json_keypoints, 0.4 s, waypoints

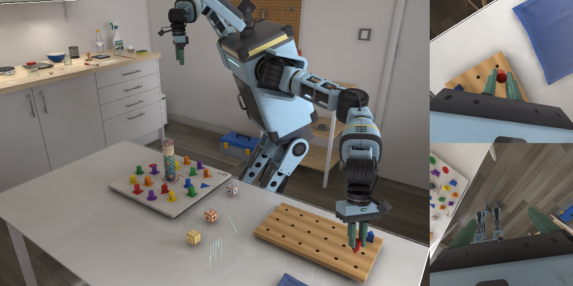R 361 -237 425, 0 0 -100, 0 -100 0, 110. L 47 861 105, 3 24 -97, 100 -5 2, 20. Base. Camera 615 1527 778, -21 -88 -42, -97 24 -1
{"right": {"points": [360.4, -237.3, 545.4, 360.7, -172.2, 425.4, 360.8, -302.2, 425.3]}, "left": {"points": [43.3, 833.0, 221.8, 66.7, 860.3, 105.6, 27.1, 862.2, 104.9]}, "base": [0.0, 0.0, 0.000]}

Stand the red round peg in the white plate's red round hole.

{"right": {"points": [360.6, -237.4, 545.3, 360.8, -172.2, 425.4, 361.0, -302.2, 425.2]}, "left": {"points": [105.2, 792.2, 281.1, 119.5, 819.0, 164.6, 99.6, 820.3, 164.1]}, "base": [0.1, -0.1, 0.000]}
